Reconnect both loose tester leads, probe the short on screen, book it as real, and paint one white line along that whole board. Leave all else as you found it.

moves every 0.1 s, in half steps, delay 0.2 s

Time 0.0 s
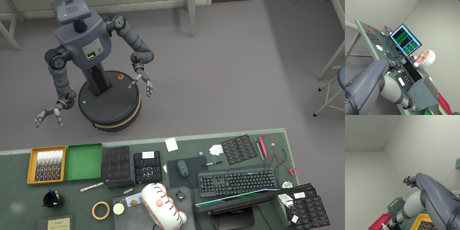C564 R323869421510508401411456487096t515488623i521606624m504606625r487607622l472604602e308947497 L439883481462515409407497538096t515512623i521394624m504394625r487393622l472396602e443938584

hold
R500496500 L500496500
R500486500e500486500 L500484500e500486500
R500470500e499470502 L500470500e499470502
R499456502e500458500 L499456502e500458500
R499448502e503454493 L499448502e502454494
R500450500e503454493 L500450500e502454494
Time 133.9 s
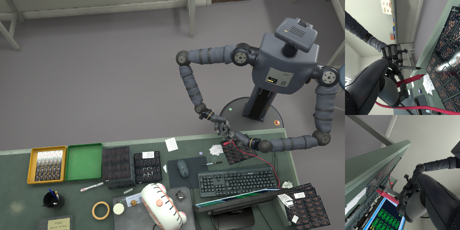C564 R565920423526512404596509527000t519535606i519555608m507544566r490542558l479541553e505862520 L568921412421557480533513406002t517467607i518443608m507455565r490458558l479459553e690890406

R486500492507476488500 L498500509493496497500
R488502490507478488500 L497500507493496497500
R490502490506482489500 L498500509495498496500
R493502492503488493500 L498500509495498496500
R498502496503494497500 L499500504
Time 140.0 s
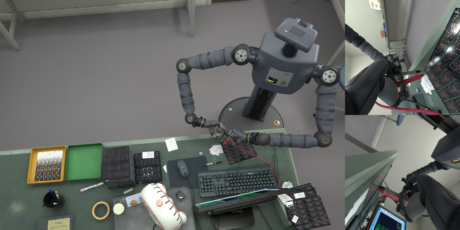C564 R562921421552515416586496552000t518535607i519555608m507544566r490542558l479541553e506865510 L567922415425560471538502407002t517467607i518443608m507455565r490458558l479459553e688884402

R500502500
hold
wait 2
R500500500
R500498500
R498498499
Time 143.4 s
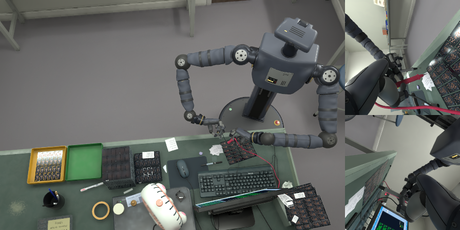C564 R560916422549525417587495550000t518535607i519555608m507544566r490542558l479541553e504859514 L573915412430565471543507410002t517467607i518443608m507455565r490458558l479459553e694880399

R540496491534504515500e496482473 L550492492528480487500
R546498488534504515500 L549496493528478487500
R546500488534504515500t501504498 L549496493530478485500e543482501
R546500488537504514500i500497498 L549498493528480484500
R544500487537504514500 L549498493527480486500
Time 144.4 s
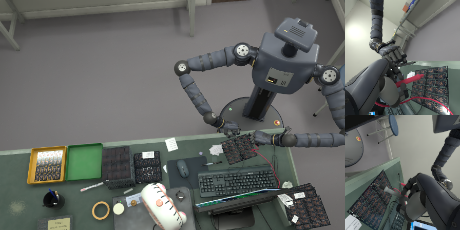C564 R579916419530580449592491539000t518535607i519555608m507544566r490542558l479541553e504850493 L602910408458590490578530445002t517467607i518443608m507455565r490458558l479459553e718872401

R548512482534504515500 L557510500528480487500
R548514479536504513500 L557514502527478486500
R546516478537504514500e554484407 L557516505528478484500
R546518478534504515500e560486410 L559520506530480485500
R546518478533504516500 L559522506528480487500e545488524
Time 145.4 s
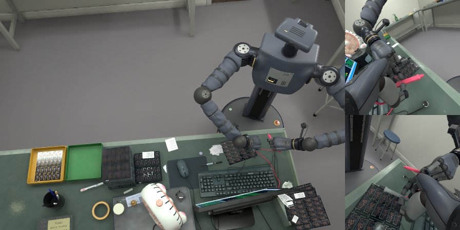C564 R603924410502599510596495527000t518535606i519555608m507544566r490542558l479541553e530844446 L633917411480594529597522495002t517467607i518443608m507455565r490458558l479459553e742865412

R553544481528504513500 L555520505524482486500
R549556490517502508500 L542516505519486489500
R540560499506502502500 L527510504513490493500
R523548500m500501499r500500499 L513504503
R509534502t500503499
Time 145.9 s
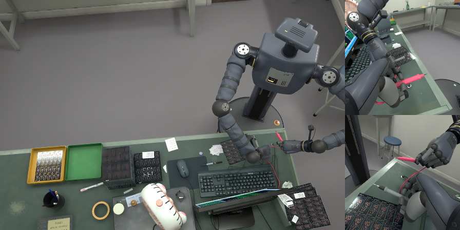C564 R616934406492593536597500523000t518535606i519555608m507544566r490542558l479541553e554854433 L648923413484587547598509516002t517467607i518443608m507456566r490458558l478460553e750862419

R502526501 L500500500500500500500
R500522500499500502500m500500501r500500501
R500512500
R500504500
Rt500505498
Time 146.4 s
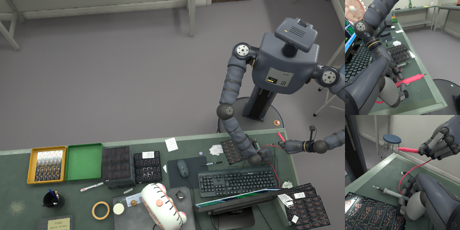C564 R619944406492593536597500522000t518535607i519555608m507545565r490542558l479541553e559861433 L650923413485586549598507519002t517467607i518443608m507456566r490458558l478460553e751861420

Ri501495497m500500499r500501499
Rt500506497l500500499
Rt500503498i500498498m500499501r500500501l500500501
Rt500499500i499505500m500499505r500498503l501499504
Rt499495500i498509500m500500506r500496505l500499503
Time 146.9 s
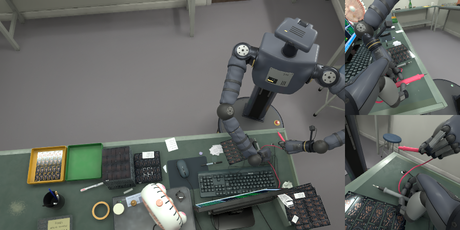C564 R619944406491593536597500522000t518535607i519554608m507545565r490543558l479541552e559861433 L650923413485586549598507519002t517467607i518443608m507456566r490458558l478460553e751861420

Ri498510500r500499506l501498504
Rt499495500i499507500m499501503r500500504l500498503
Rt500498500i500502500r500501503
Rm500500502l500500502
hold
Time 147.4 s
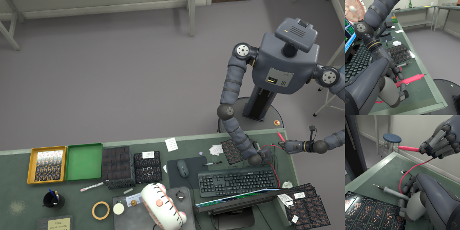C564 R619945406491593536597500522010t517529606i518565607m506544572r490540565l479538558e559861433 L650923413485586549598507519002t517467607i518443608m507456566r490458558l478460553e751861420

Rt500501500
Rm500499501
Rm500499501
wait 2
R500496500
R500484500
R498468499
R494460495497508497500
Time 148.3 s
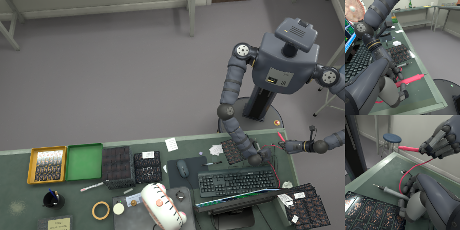C564 R619944406491593536597500522009t517530606i518564608m507543574r490540566l479539559e559861433 L650923413485586549598507519002t517467607i518443608m507456566r490458558l478460553e751861420

R486458492494516495500
R477464487489524494500
R474468484488530493500
R473472483486532492500
R474472481485532493500
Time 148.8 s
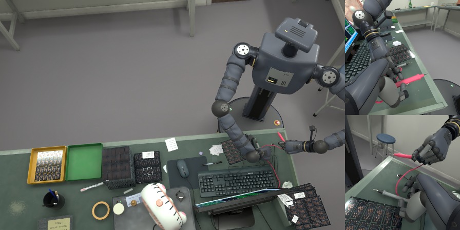C564 R617935404498595532599498512009t517530606i518564608m507543574r490540566l479539559e550853435 L650923413484586549598507519002t517467607i518443608m507456566r490458558l478460553e751861420

R474472481485534493500
R473472483486534492500 L497500500
R473472483486534492500 L483506496504504501500
R473472483485532493500 L465514492512508502500
R474474481485532493500 L439524487519514502500
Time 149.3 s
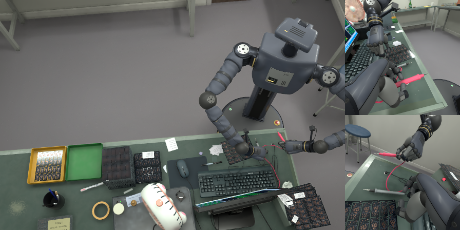C564 R610927398512598518598491482009t517530606i518564608m507543574r490540566l479539559e533847444 L650923413484586549598507519002t517467607i518443608m507456566r490458558l478460553e751861420

R476476478486532492500 L421534483523518503500
R479482475486534492500 L422538486519514502500t501494497
R480488474485534493500 L435540491512510502500i501505498m500500499l501499499e423540469
R486490473485532493500 L453538495t501493496i501505497m500500498r500500499
R489494468485532493500 L467530496502500501500t501492496i501506497r500500498l500499498
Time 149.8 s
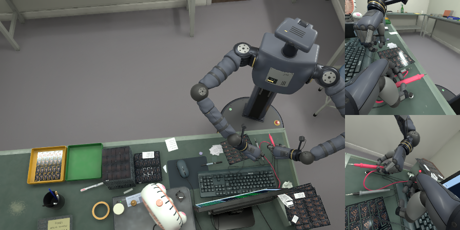C564 R604921392522598499587480455009t517530606i518564608m507543574r490540566l479539559e524841452 L634930410490576564599507508002t517467607i518443608m507456566r490458558l478460553e733875410

R491496467485534493500 L484520500i501507496m500500498r500499498
R489498468485534493500 L496506499t501494497i501505497
R489498468485532493500 L500500500498500499500t501495498i501504498
R489496468483532492500 Lm500500501r500501501l501500501
R491496467483534492500e513502487 Lm500500502
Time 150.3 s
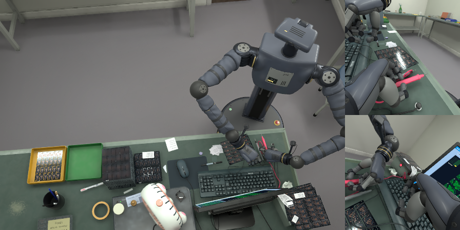C564 R601919383525594478567467434009t517530606i518564608m507543574r490540566l479539559e524835452 L626937410490574566600507506002t517467607i518443608m507455563r490457557l478458551e723880407

R489498466485534493500e508512491 Lr500501502l501501502
R489500466485532493500e504526495
R491498467485532493500e501538498
R491500470487532494500e500544500
R491494470487530494500e503544500
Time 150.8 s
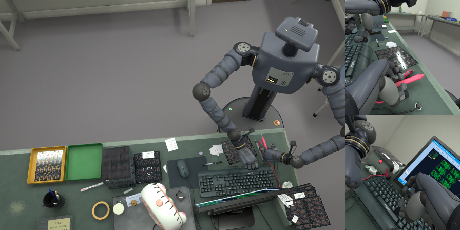C564 R597918373522588458542453423009t517530606i518564608m507543574r490540566l479539559e526837449 L626937410491575566600507506002t518467607i519443608m507456565r490458558l479459553e723879407

R495500478489524494500e502540501
R495498483493516497500e500530503
R498500493496508499500e502518501
hold
hold
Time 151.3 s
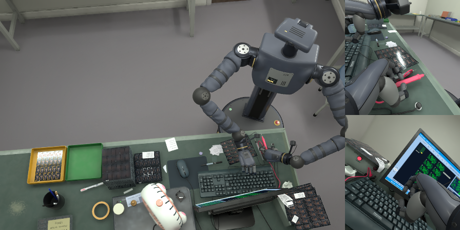C564 R595917366514582445521443420009t517530606i518564608m507543574r490540566l479539559e527848449 L626937410491575566600507506002t518467607i519443608m507455565r490458559l479459553e724880407

hold
hold
Rt512506502i499509505m499500506r500500501
Rt535522500i499533511m498510531r499500517l500499504
Rt546540489i501558503m497553551r496526548l497508529
R500500500t537553475i506566486m498597531r490578547l487542544
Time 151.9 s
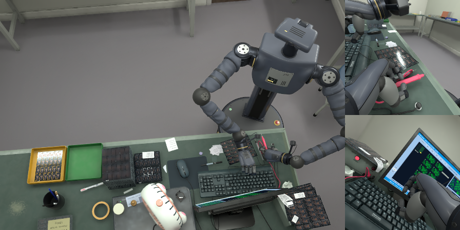C564 R595917365514582444520443421008t519531607i518566609m506543575r490540566l479539559e527848449 L626937410491574566600507506002t518467607i519443608m507455565r490458559l479459553e723879407

Rt510555467i508547479m500600497r493599518l478576526
Rt491539474i508523484r496578489l481572502
Rt487521486i505504496m501513491l491539489
Rt495501501i499489511m500492506r501510492l499510493
Rt497486509i492461526m499454520r501480512l500496503
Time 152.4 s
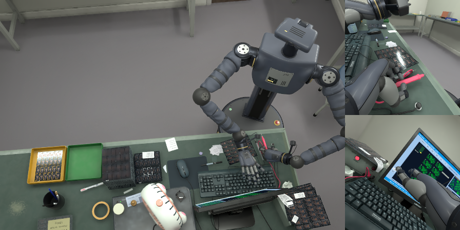C564 R595917365514582444520443421032t565597577i524641599m504648608r482632609l459604599e527848449 L626937410491574566600507506002t518467607i519443608m507455565r490458559l479459553e723879407

Rt490471514i490430527m500413500r504429513l507465512
Rt478460509i494421515m502409464r507403480l516431494
Rt468455499i499445503m502440454r506425452l518433469
Rt476468494i501475497r504467454l508459457
Rt485483496l504489470
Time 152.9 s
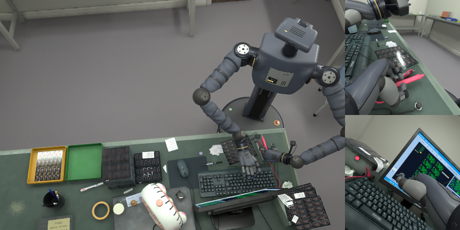C564 R595917365514582444520443421000t548578587i516578629m504563613r486573616l470580604e527848449 L626937410491574566600507506002t518467607i519443608m507455565r490458559l479459553e723879407

Rt494495496i500496499m501499494r500499493l504500489
Rt498498499m501500495r500500495l501500496
Rt498498499i500497499 L500508500
Rt498499499m500500498 L500518500
Rt498500497 L500522500
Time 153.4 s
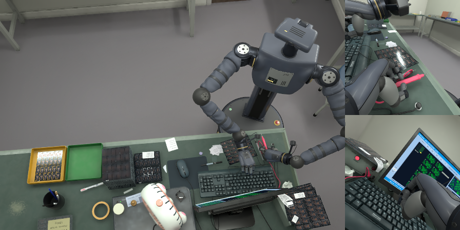C564 R595917365514582444520443421000t523545583i517550625m506543576r490540568l477539561e527848449 L626937410491574566600507506002t518467607i519443608m507455565r490458559l479459553e723879407

Rt499500498 L500522500
L500518500
L500512500
L500508500t500495497m500500501
Lt501494497i501505497m499500500
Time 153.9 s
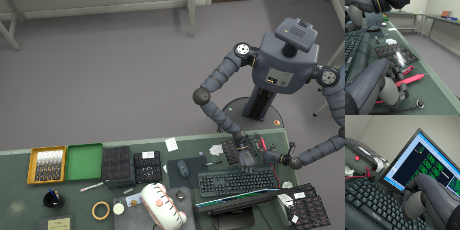C564 R595917365514582444520443421000t521544580i517548625m506543574r490540566l478539559e527848449 L626942410491574566600507506002t518467607i519443608m507455565r490458559l479459553e722882408

Lt500493497i501506497m500500499r500499499l500499499
Lt500492496m500500498r500499498
Li501506496
Lt500495497i500503497m500500501r500500501l501501501
Lt499501498i499497499m500500506r500501504l501502503
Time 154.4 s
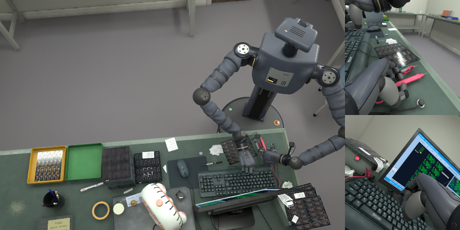C564 R595917366514582444520443421000t521544581i517548625m506543574r490540566l478539559e527849449 L626942410490575566600507506002t518466607i519443608m506455565r490458557l478459552e722882408

Lt500505501i499492500m500499507r500502508l501502506
Lt499505500i499492501m500501509r500501508l500501506
Li499493500m500502504r500501507
Li500498500m500501503r500499505l500500502
Lm500500502r500500505
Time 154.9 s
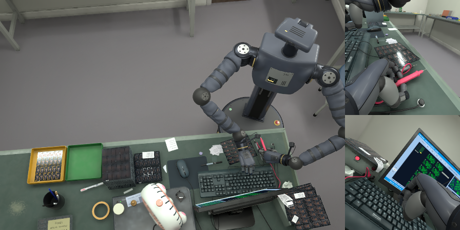C564 R595917365514582444520443421000t521544581i517548625m506543574r490540566l478539559e527849449 L626942409490575566600507506009t518470607i518437608m506455571r490460562l479461557e722882408

Li500501500
L502504504
hold
hold
Lm499500501r500499502
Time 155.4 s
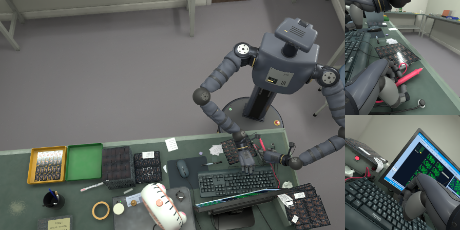C564 R595917365514582444520443421000t521544581i517548625m506543574r490540566l478539559e527848449 L626942409491575565600507506011t517471607i518435608m506456574r490460567l479461559e722882408

hold
L502502504
L502494504r499499501
L502482504
L502470501
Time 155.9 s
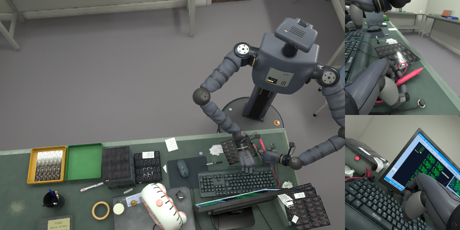C564 R595917365514582444520443421000t521544581i517548625m506543574r490540566l478539559e527848449 L626942409491575566600507506011t517471607i518435608m506456575r490460567l479461559e722882408

L503462500m500500499r500500499
L507456498
L510452498r500500498e518472494
L511458496e515474494
L510470498e513482497
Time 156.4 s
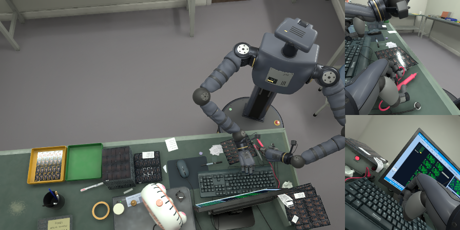C564 R595917365514582444520443421000t521544581i517548625m506543574r490540566l478539559e527848449 L627934410491575566600507506011t517471607i518435608m506457574r490459567l479461559e725879407

L504484498
hold
hold
hold
R500512500 L506484499
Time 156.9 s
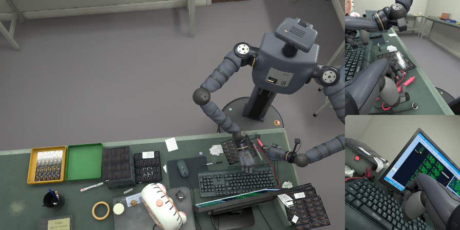C564 R595917365514582444520443421000t521544581i517548625m506543574r490540566l478539559e527848449 L629927409491575566600507506010t517471607i518435608m506457574r490459566l479461559e728874406

R500528500 L514464496
R500546500 L523438490499498502500
R500558500e511540499 L528422484499496502500
R500554500e514540498 L523424478492488504500
R500544500e509530502 L514434470484478507500
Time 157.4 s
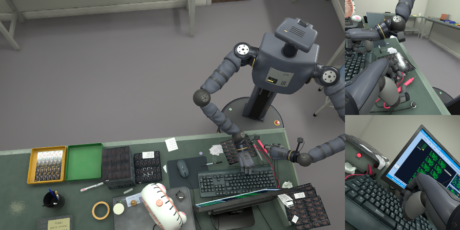C564 R595923365514582444520443420000t521544581i517548625m506543574r490540566l478539559e528853449 L631920408490575566600507507010t517471607i518435608m506457574r490459566l479461559e731871407

R500532503e506522502 L507450469479472507500
R500526503e507518501 L499464469478470508500
R500522500 L498470470480472509500
R498520499 L497472472480472509500
L497472472478470508500
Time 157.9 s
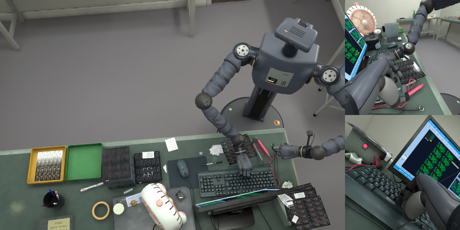C564 R595934366514582444520443421000t521544581i517548625m506543574r490540566l478539559e531861449 L634904400474582551596515525010t517471607i518435608m506457574r490459566l479461559e742861411

L497474472478470508500
R500492500i500499500 L497474472478470508500
R498474499 L495474471478470508500
R496454502i500498499e486462499 L496474473478472508500
R492440504500502500500i500499500e482452501 L496474473478472508500
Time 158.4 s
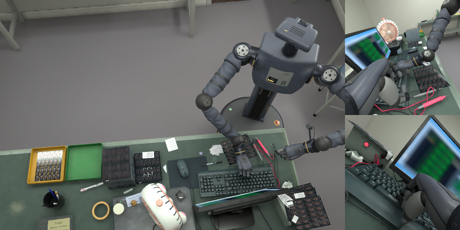C564 R595935365514582444520442421000t521544581i517549625m506543574r490540566l478539559e531862450 L633897391457587524584529545010t517471607i518435608m506457574r490459566l479461559e749855415

R482434516498506499500i500501500e473450511 L496472473478470508500
R466434526497510500500 L496474473477470510500
R454432535494514501500 L494474472477470510500
R446430539496518499500i500499500e454456545 L493474471478470508500
R443430542496518499500e457454547 L494472469478470508500
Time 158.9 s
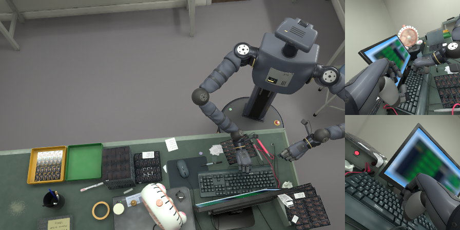C564 R591920369511581443516442420000t521544580i517547624m506543574r490540566l478539559e525851452 L631890383448585493567546558010t517471607i518435608m506457574r490459566l479461559e751858418

R443430542494518501500i500499500e457458553 L494472469477470510500
R443430542494518501500i500501500e463464555 L494474472478470508500
R443432542494518501500e462462560 L493476474479472507500
R443432542494518501500e465464562 L495480478482478506500
R443432542496520499500e473472563 L497488485489486504500
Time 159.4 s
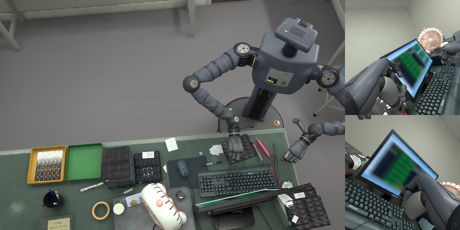C564 R575901380501578438503438422000t521544580i517547624m506543574r490540566l478539559e513840466 L629882374448576462546563563010t517471607i518435608m506457574r490459566l479461559e746871419

R447432540496518499500i500502501e473470566 L498494493494494501500
R453440536496516499500e478476562 L500498497497498500500
R463452527494512501500
R475472518497508500500
R488484508
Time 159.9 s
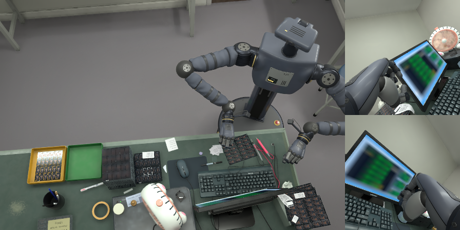C564 R560883390491575434490434426000t521544580i518547624m506543574r490540566l478539559e506832483 L629878369450571450537570562010t517471607i518435608m506457574r490459566l479461559e741876418

R496496502 L500500500
hold
hold
hold
B500500496
B500500489
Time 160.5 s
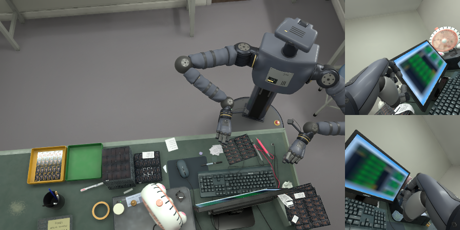C564 R557879393489574434487433427000t521544580i518548625m506543574r490540566l478539559e504831488 L629879370450571450537570562010t517471607i518435608m506457574r490459566l479461559e741876418

B500500479
R499500502 B500500471
L496500502 B500500464
B500500457
R499500502 B500500450
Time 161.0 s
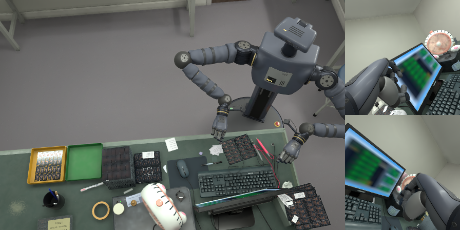C564 R550879399484574435483433428000t521544580i518548625m506543574r490540566l478539559e504831496 L620879371447571453541570559010t517471607i518435608m506457574r490459566l479461559e736876413

B500500444
R499500502500502500500 B500500438
B500500433
B500500428
L499500502 B500500425
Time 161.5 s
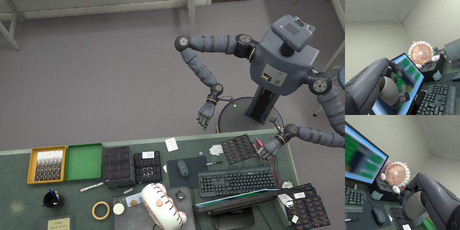C564 R529879421471574440468433433000t521544580i518548625m506543574r490540566l478539559e504831523 L592879379438571465552570549010t517471607i518435608m506457574r490459566l479461559e716877396

R500500503 B500500421
B500500419
B500500417
B500500417
B500500416
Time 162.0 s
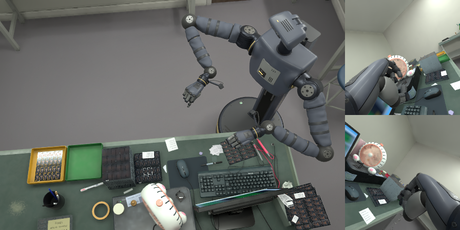C564 R509879457455574451450433445000t521544580i518548625m506543574r490540566l478539559e514831562 L557879399431571484564570532010t517471607i518435608m506457574r490459566l479461559e682877380

B500500417
B500500419
B500500422
B500500425
B500500429
